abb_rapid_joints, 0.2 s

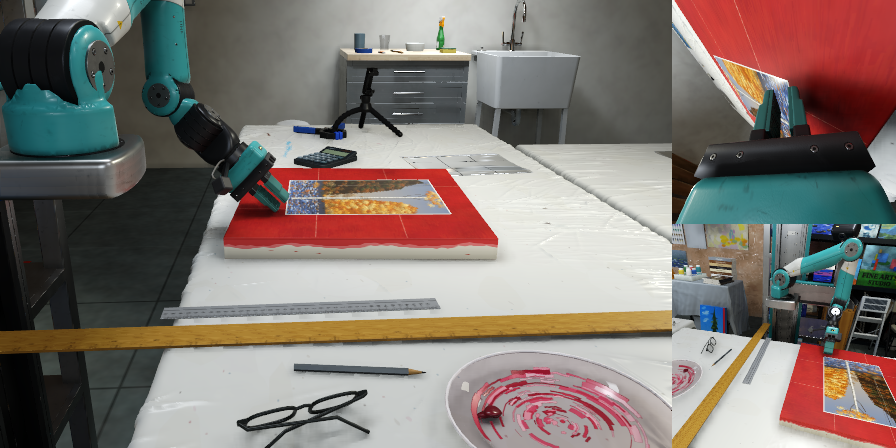R joints -76 57 132 47 -12 1, 492 170 63, 72 -7 -69, -69 7 -72, 14. Torso joints 662. Camera 511 -900 389, 8 94 -33, 100 -8 1
MoveAbsJ [-76.2,57.0,132.0,46.8,-12.2,0.8], vmax, fine, tool0;
g_MoveTo 13.6;
Set_torso [661.5];

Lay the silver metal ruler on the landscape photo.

MoveAbsJ [-77.5,56.4,132.9,46.9,-11.6,1.8], vmax, fine, tool0;
